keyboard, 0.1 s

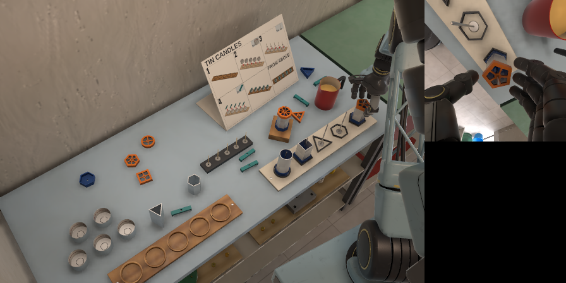R 581 1227 1055, -1 100 3, -2 -3 100, 62, tips 0 -43 176, 30 41 178, 0 43 179, -30 40 178. Base. Camera 1349, 0 81 58, 100 0 0

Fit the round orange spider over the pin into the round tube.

> a1 r4 thumb 0 -1 0 index 0 1 0 ring 0 1 0
